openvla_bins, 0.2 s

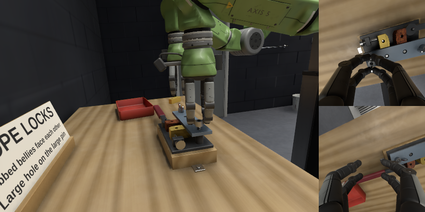R 69 -57 602, 7 96 27, -17 28 -95, 46, tips 18 -31 146, 18 31 147, -18 31 147, -18 -31 147. L 88 26 397, 7 96 27, 11 -28 95, 0, tips 19 3 146, 18 -10 145, -18 -6 146, -18 7 146. Base. Camera 1100, -7 -96 -27

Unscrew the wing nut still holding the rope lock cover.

128 128 128 128 128 128 94 128 128 128 128 128 128 128 128 128 128 128 128 128 128 128 128 128 128 0 128 128 128 128 128 128 128 128 128 128 128 129 128 128 128
